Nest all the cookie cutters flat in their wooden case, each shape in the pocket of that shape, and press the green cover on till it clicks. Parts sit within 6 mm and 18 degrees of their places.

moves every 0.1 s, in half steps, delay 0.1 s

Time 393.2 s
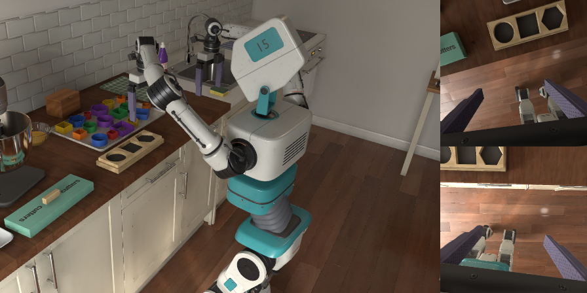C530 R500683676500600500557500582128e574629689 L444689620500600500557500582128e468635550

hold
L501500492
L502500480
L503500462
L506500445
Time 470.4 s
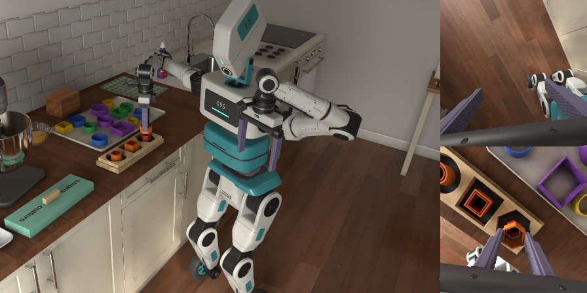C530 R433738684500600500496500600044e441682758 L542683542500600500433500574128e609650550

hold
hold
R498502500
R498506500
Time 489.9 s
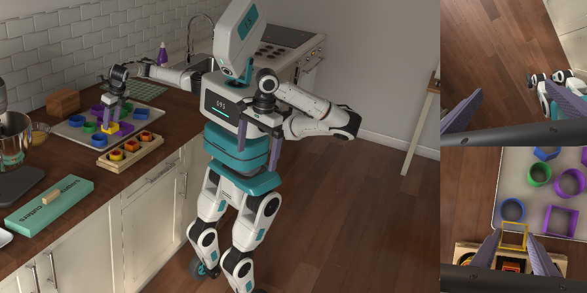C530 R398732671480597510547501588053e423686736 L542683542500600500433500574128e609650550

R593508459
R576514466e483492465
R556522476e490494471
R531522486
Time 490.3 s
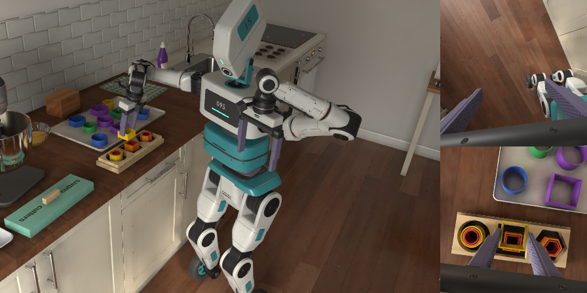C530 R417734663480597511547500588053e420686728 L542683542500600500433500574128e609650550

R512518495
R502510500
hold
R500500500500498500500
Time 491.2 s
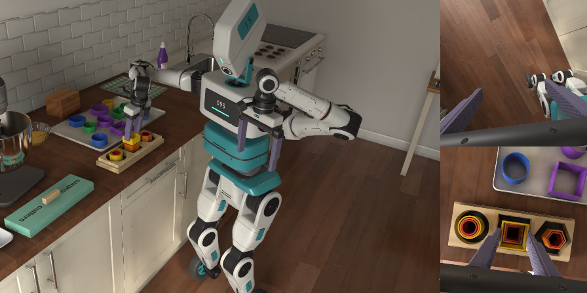C530 R421738661481598510547500589053e419686727 L542683542500600500433500574128e609649550

R500512500
R500512500
R500512500
R502512500
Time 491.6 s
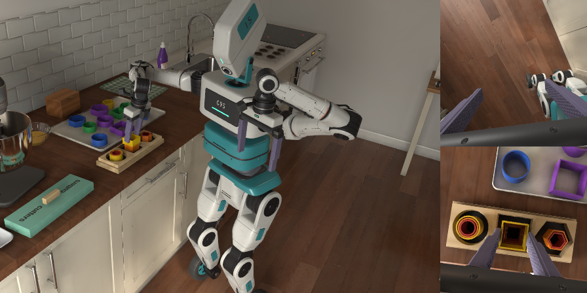C530 R421740661481598510547500588053e419687727 L542683542500600500433500574128e609649550

R502510500
R500510500
R498512500
R500512500
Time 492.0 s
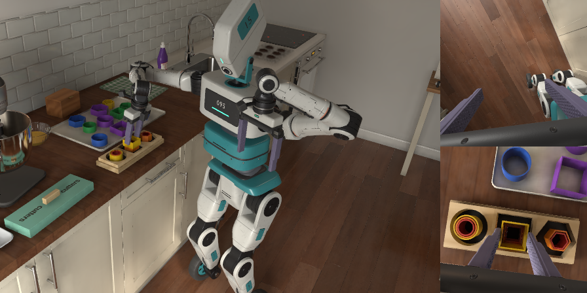C530 R421742661481598510547500589053e419688727 L542683542500600500433500574128e609649550

R500512500
R500510500
R500510500
R500512500
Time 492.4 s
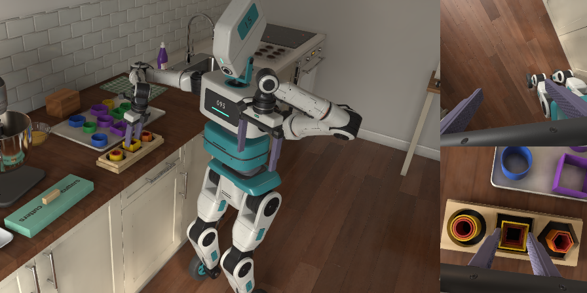C530 R421745661481598510547500589053e420688727 L542683542500600500433500574128e609649550

R500512500
R500508500
R500504500
hold
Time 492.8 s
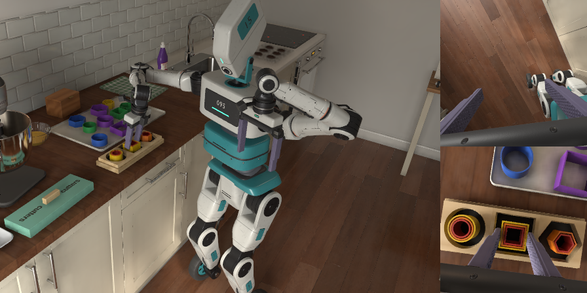C530 R421747661481598510547500589053e420689728 L542683542500600500433500574128e609649550

hold
R500500500500500500510
hold
hold
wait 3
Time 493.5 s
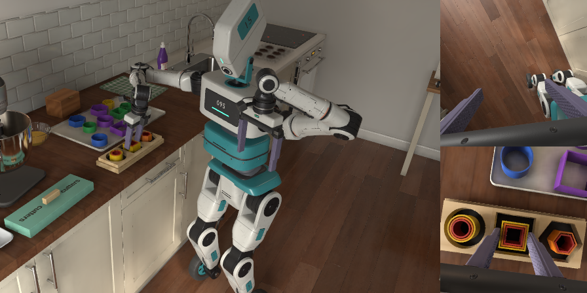C530 R421747661481598510547500588063e420689728 L542683542500600500433500574128e609649550

R500494500
R500482500
R495468508
R488458527500496498500
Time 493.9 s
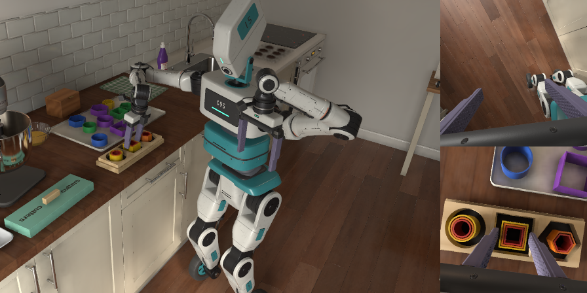C530 R421746661480598510547500588063e420689728 L542683542500600500433500574128e609649550

R478460550500490498500
R466472573498486496500
R459486588498484494500
R457494594500482496500
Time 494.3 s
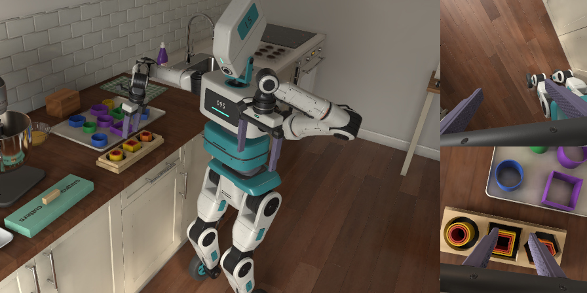C530 R416738671482598508541500591063e426685740 L542683542500600500433500574128e609649550

R457498592500482496500
R457500592500482496500e572490571
R457500594500480494500e569496559
R457500594500478494500
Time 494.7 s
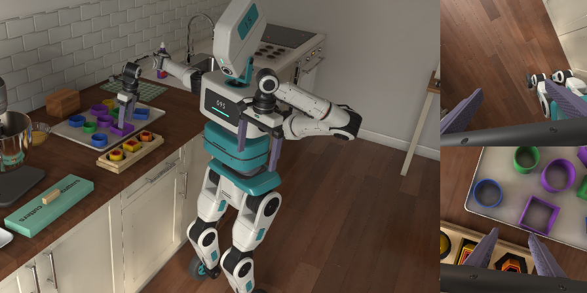C530 R407737692485599504528500596063e442682759 L542683542500600500433500574128e609650550

R457500592500478496500
R459500593500480496500
R459500593502480496500
R457500594502478496500
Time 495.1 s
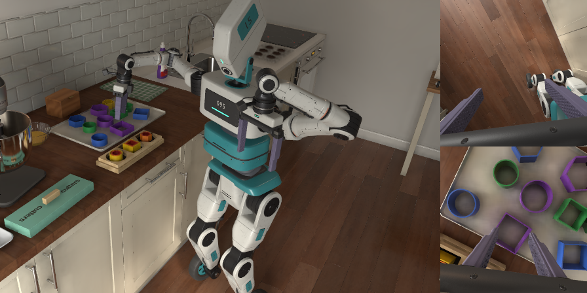C530 R398737712489599501513501599063e455681767 L542683542500600500433500574128e609650550

R457502594502478494500e510502505
R457500594502478494500e506506504
R457500592502480496500
R457500594502480496500
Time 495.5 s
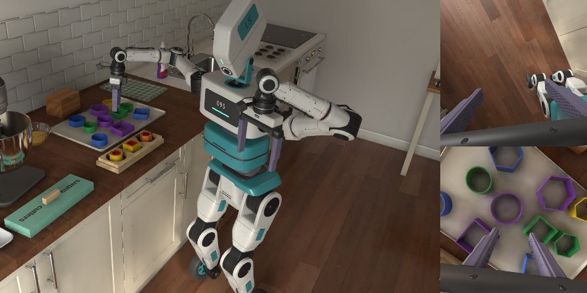C530 R388737733493600499496501600063e458681769 L542683542500600500433500574128e609650550

R457500594504480496500
R457500592504480496500
R457504592504482496500
R455510592504484498500
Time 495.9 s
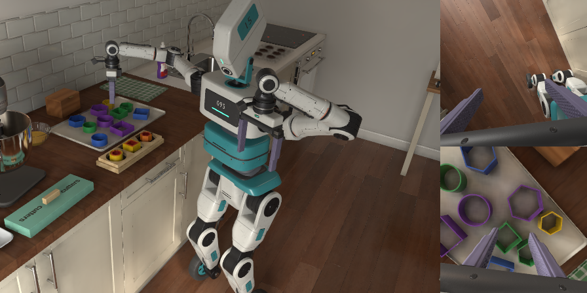C530 R379737753498600499482501598063e454680767 L542683542500600500433500574128e609650550

R460518581504486498500
R471528558502490500500
R481532536502494500500
R491526515
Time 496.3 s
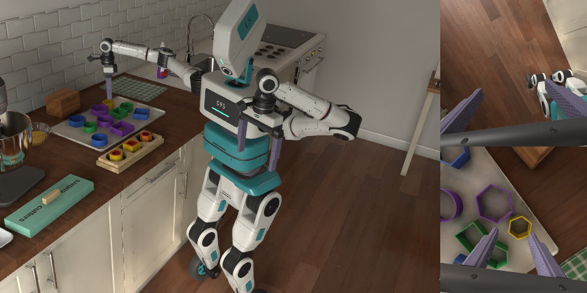C530 R372741771500600499472501596063e446681762 L542683542500600500433500574128e609650550

R496516502
hold
hold
hold
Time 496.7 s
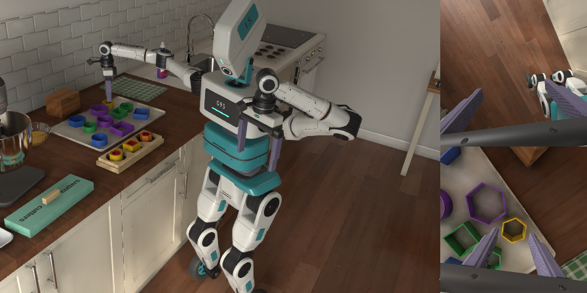C530 R371745773500600499471501596063e445682761 L542683542500600500433500574128e609650550

hold
R498508500
R500518500
R500528500
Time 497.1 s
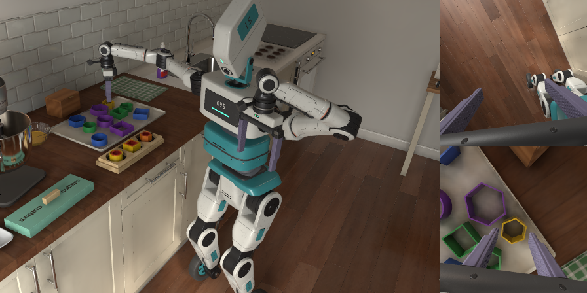C530 R371746773500600500471500596063e445682761 L542683542500600500433500574128e609650550

R500532500
R500526500
R500514500
R500506500
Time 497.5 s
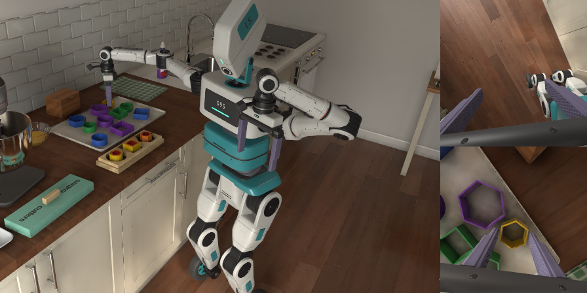C530 R371752773500600500471500596063e445682761 L542683542500600500433500574128e609650550

hold
R500500500
hold
R500500500500500500484
R500500500
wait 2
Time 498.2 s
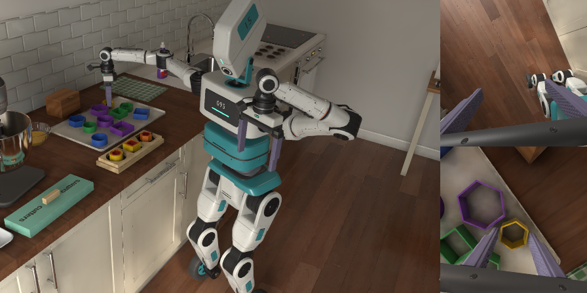C530 R371752773500600500471500596063e445682761 L542683542500600500433500574128e609650550

hold
hold
R500498500
R500486500
R500470500500500500490
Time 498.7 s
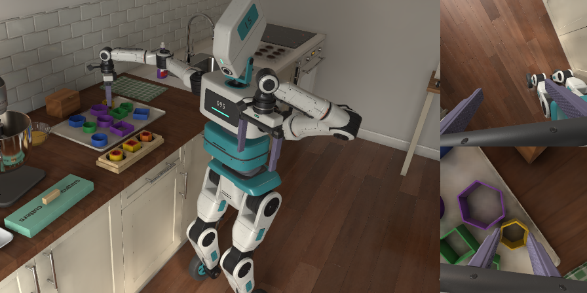C530 R371752773500600500471500596053e445682761 L542683542500600500433500574128e609650550

R502450496
R507436489
R523434466500504500500e525500518
R542442443500506500500
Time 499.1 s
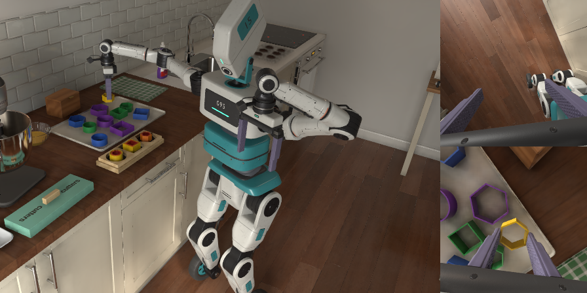C530 R372740771500600500471500596053e445681761 L542683542500600500433500574128e609650550

R554462427500506498500
R562482417500506498500
R563496413498508498500
R563500411498508498500
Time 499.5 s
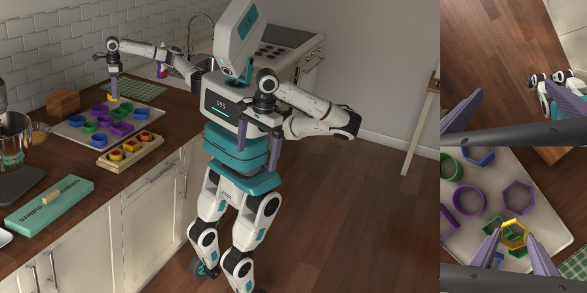C530 R383733755499600502476498597053e455680767 L542683542500600500433500574128e609649550

R563502411498508496500
R563502411498508496500e519504509
R563502411496508498500e515508507
R565502411496508498500e508504503
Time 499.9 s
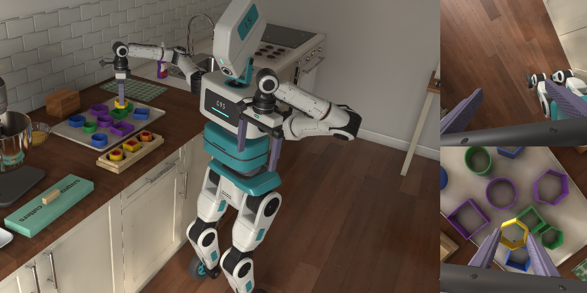C530 R397733736499600501482499598053e461680770 L542683542500600500433500574128e609650550

R565502411498508496500e496498498
R563502411498508496500e488500495
R563502411498508498500e479506492
R563502411498506498500
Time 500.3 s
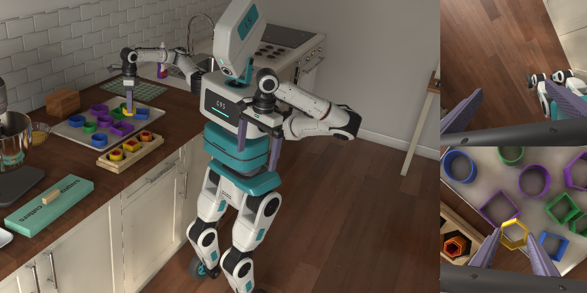C530 R410733717499600501488499599053e461681770 L542683542500600500433500574128e609649550

R563500411498506498500
R563502411498508498500
R563504411498508498500
R562508415498506496500
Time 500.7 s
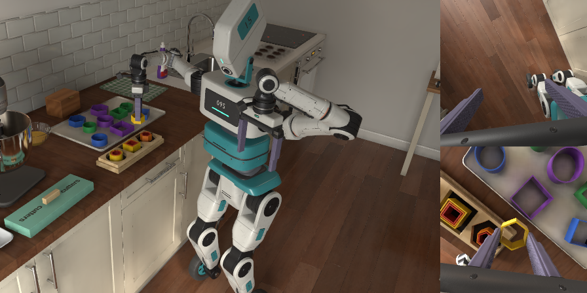C530 R424733698499600501494499600053e453681767 L542683542500600500433500574128e609649550

R551514430
R538520449498502498500
R520520472
R507518489
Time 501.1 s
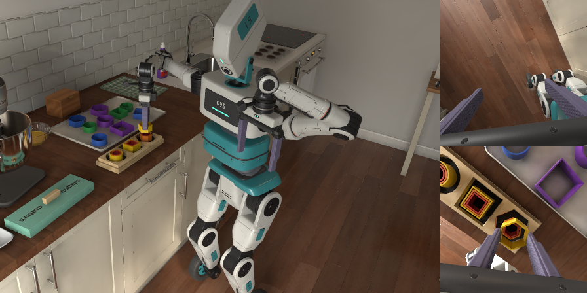C530 R433736685499600500496500600053e442682758 L542683542500600500433500574128e609649550

hold
hold
hold
R500500500
R500506500
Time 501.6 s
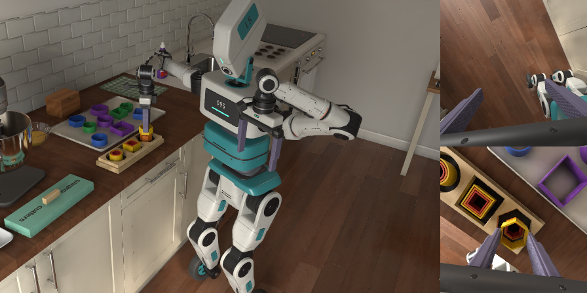C530 R434738684500600500496500600053e441682758 L542683542500600500433500574128e609649550

R500510500
R500512500
R500512500
R500510500
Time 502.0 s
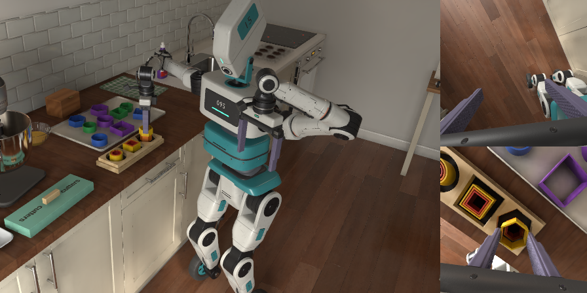C530 R434740684500600500496500600053e441682758 L542683542500600500433500574128e609649550

R500510500
R500512500
R500512500
R500510500
